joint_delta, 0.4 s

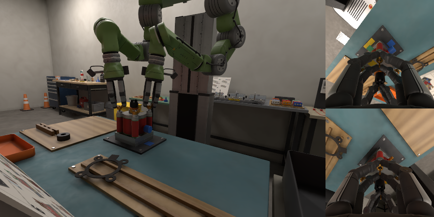R joints -18 -13 74 40 139 132 -73, 469 -39 153, -10 10 -99, -71 -70 0, 0, tips 18 -6 147, 18 8 147, -18 7 146, -18 -7 146. L joints -25 -33 60 86 134 133 20, 388 44 153, 9 -10 -99, 72 69 0, 0, tips 19 6 146, 18 -7 146, -18 -7 146, -18 7 146. Torso joints 847. Base. Camera 889 427 263, -82 -53 -20, -55 84 3

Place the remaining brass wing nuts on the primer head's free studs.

R500505491500505491504500t500516491i500474485m500477487r500522488 L502504491500507490504500t500485492i500523487m500523487r500476486 B500500500
